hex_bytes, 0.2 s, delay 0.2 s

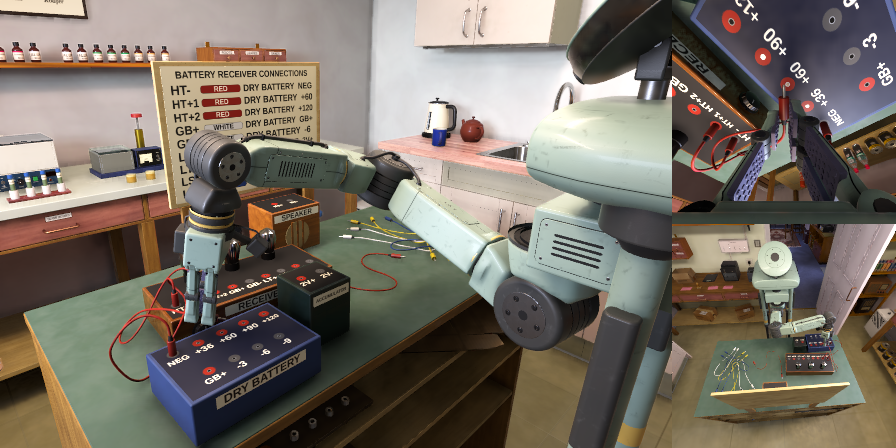R -209 368 604, -19 98 3, 4 4 -100, 10. Base. Camera 482, 0 35 94, 100 -1 0

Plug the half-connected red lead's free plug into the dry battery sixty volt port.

8187F27E189A5B792FFFE800800800
